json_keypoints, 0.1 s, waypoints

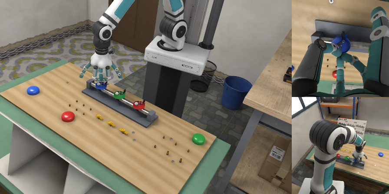R 426 -230 105, 0 0 -100, 87 50 0, 4, tips 0 -9 133, 94 -30 143, 6 9 132, -6 9 133, -93 -30 143. Base. Camera 1396 268 812, -78 -21 -58, -34 93 12
{"arm": {"points": [426.0, -230.4, 225.4, 415.0, -236.4, 105.4, 436.1, -224.3, 105.3], "thumb": [0.0, -9.0, 132.5], "index": [94.2, -30.4, 143.0], "middle": [6.3, 8.7, 132.3], "ring": [-6.4, 8.7, 132.6], "little": [-93.2, -30.3, 142.8]}, "base": [0.0, 0.0, 0.000]}

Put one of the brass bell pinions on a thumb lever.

{"arm": {"points": [425.5, -231.0, 219.3, 416.8, -235.3, 99.3, 434.3, -225.5, 99.4], "thumb": [0.0, -5.8, 130.1], "index": [93.6, -30.2, 143.4], "middle": [5.2, 6.6, 131.2], "ring": [-3.2, 6.5, 129.6], "little": [-93.8, -30.5, 142.3]}, "base": [-0.3, 0.3, 0.000]}
